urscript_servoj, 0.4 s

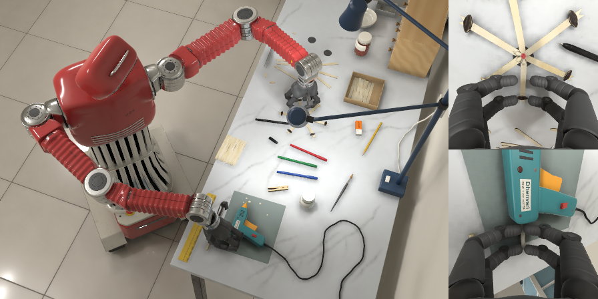R joints 108 -15 -78 39 77 -72 9, 718 197 13, 30 31 -90, 64 64 43, 2, tips 18 -9 131, 18 8 131, -18 9 131, -18 -9 131. L joints 99 109 -73 98 -86 99 -116, 323 673 18, 0 0 -100, -27 -96 0, 17, tips 18 17 130, 18 -16 130, -18 -16 130, -18 16 130. Torso joints 178. Camera 1314 -70 1767, -46 20 -86, 41 91 -1
servoj([1.8795, -0.2688, -1.3596, 0.6827, 1.3397, -1.2616, 0.1596]) # right
rq_move(251) # right
set_thumb([0.018, -0.009, 0.131]) # right
set_index([0.018, 0.008, 0.131]) # right
set_middle([-0.018, 0.009, 0.131]) # right
set_ring([-0.018, -0.009, 0.131]) # right
servoj([1.7335, 1.9074, -1.2718, 1.7158, -1.4974, 1.7259, -2.0275]) # left
rq_move(222) # left
set_thumb([0.018, 0.017, 0.130]) # left
set_index([0.018, -0.016, 0.130]) # left
set_middle([-0.018, -0.016, 0.130]) # left
set_ring([-0.018, 0.016, 0.130]) # left
set_torso([0.178])

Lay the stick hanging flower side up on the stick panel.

servoj([1.8985, -0.2298, -1.3479, 0.7621, 1.3396, -1.2960, 0.1992]) # right
rq_move(224) # right
set_thumb([0.018, -0.017, 0.131]) # right
set_index([0.018, 0.017, 0.131]) # right
set_middle([-0.018, 0.016, 0.131]) # right
set_ring([-0.018, -0.016, 0.131]) # right
servoj([1.7173, 1.9175, -1.3128, 1.7253, -1.4982, 1.6676, -2.0308]) # left
rq_move(221) # left
set_thumb([0.018, 0.016, 0.130]) # left
set_index([0.018, -0.017, 0.131]) # left
set_middle([-0.018, -0.017, 0.131]) # left
set_ring([-0.018, 0.017, 0.131]) # left
